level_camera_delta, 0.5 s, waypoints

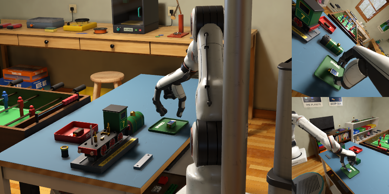R 82 632 1796, 7 99 12, -88 0 47, 48, tips 21 32 177, 33 101 178, 9 101 178, -14 57 94, -31 55 84. Base. Camera 1482, -1 30 95, 100 3 0

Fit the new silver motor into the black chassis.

R501516504499499500488t500507500i500494500m500493500r500500500l500500500 B500499500
